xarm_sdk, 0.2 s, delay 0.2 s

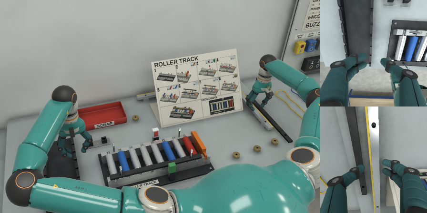R 606 -440 52, 0 1 -100, 0 100 1, 40, tips 0 -29 145, 12 28 146, -12 28 146. L 447 403 172, 0 0 -100, 0 -100 0, 31, tips 0 25 145, 12 -24 147, -12 -24 147. Base. Camera -404 377 1003, 75 -25 -62, -31 -95 0
right.set_servo_cartesian([605.6, -439.9, 51.6, 179.3, 0.1, 179.8])
right.set_gripper_position(267)
right.move_thumb(0.0, -29.0, 145.4)
right.move_index(11.5, 27.5, 146.3)
right.move_middle(-11.5, 27.8, 146.4)
left.set_servo_cartesian([447.2, 402.8, 172.2, 179.9, 0.0, -0.1])
left.set_gripper_position(212)
left.move_thumb(0.0, 24.7, 145.4)
left.move_index(11.5, -23.9, 146.7)
left.move_middle(-11.5, -23.8, 146.6)
base.move(0.0, 0.0, 0.0)

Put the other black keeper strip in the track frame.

right.set_servo_cartesian([609.5, -436.1, 29.6, 179.6, 0.5, 180.6])
right.set_gripper_position(229)
right.move_thumb(0.0, -25.0, 145.4)
right.move_index(11.5, 23.5, 146.3)
right.move_middle(-11.5, 23.8, 146.4)
left.set_servo_cartesian([447.4, 402.8, 172.5, 179.9, 0.0, -0.1])
left.set_gripper_position(214)
left.move_thumb(0.0, 24.2, 145.4)
left.move_index(11.5, -23.8, 146.7)
left.move_middle(-11.5, -23.4, 146.5)
base.move(0.0, -0.1, 0.0)
